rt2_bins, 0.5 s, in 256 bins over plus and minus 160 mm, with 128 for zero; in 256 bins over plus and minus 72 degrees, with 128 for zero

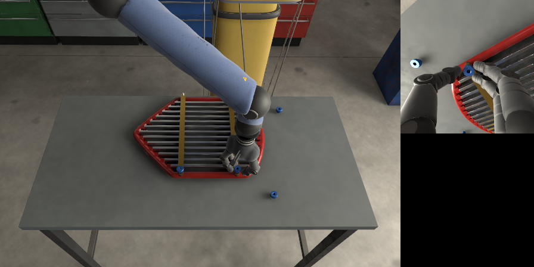R 719 -88 921, 0 0 -100, -55 -84 0, 24, tips 0 -24 177, 15 22 178, -15 22 178. Base. Camera 1266 -232 1881, -59 1 -81, -1 100 1

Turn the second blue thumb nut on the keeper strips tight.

0 126 128 128 128 128 226 214 128 128 128 128 128 128 128 128 128 128 128 128
